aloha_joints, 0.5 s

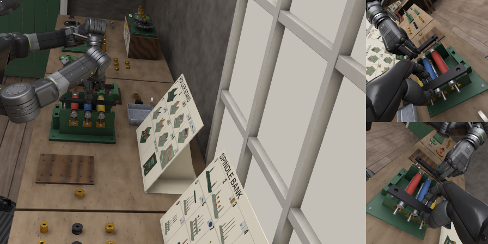R joints 114 25 -80 84 124 -78 -43, 493 0 159, 0 0 -100, -26 97 0, 16, tips 16 31 124, 24 62 125, 7 62 125, -10 43 56, -22 42 51. L joints 103 54 -63 111 110 -80 -15, 451 151 158, 0 0 -100, -26 97 0, 16, tips 14 -31 124, 24 -62 125, 7 -63 125, -11 -43 56, -22 -42 51. Torso joints 147. Base. Camera 869 -1571 918, -1 90 -45, 98 9 15
[1.793, 0.942, -1.096, 1.936, 1.918, -1.390, -0.254, 0.17, 0.014, -0.031, 0.124, 0.024, -0.062, 0.125, 0.007, -0.063, 0.125, -0.011, -0.043, 0.056, -0.022, -0.042, 0.051, 1.982, 0.431, -1.403, 1.458, 2.163, -1.360, -0.757, 0.17, 0.016, 0.031, 0.124, 0.024, 0.062, 0.125, 0.007, 0.062, 0.125, -0.010, 0.043, 0.056, -0.022, 0.042, 0.051, 0.147, 0.000, 0.000, 0.000]

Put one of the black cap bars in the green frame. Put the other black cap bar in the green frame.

[1.788, 0.956, -1.088, 1.947, 1.908, -1.362, -0.221, 0.01, 0.017, -0.057, 0.114, 0.022, -0.049, 0.120, 0.005, -0.049, 0.119, -0.011, -0.044, 0.055, -0.021, -0.041, 0.051, 1.970, 0.439, -1.399, 1.472, 2.156, -1.347, -0.769, 0.01, 0.019, 0.058, 0.113, 0.021, 0.047, 0.119, 0.006, 0.048, 0.119, -0.010, 0.043, 0.056, -0.022, 0.042, 0.050, 0.147, 0.000, 0.000, 0.000]
